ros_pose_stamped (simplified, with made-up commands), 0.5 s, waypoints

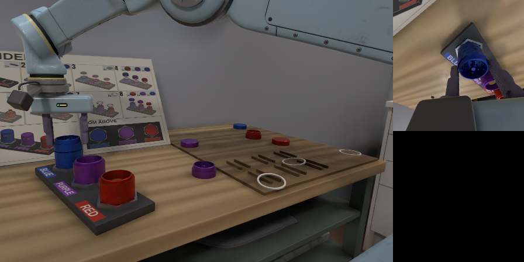R 638 413 76, -1 0 -100, -26 -97 0, 50. Base. Camera 73 430 206, 83 -51 -21, -52 -85 2
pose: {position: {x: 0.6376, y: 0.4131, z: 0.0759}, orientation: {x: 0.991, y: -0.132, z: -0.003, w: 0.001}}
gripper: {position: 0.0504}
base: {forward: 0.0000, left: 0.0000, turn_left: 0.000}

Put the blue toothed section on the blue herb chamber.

pose: {position: {x: 0.6573, y: 0.3933, z: 0.0718}, orientation: {x: 0.778, y: -0.629, z: -0.004, w: -0.001}}
gripper: {position: 0.0412}
base: {forward: 0.0000, left: -0.0001, turn_left: 0.000}
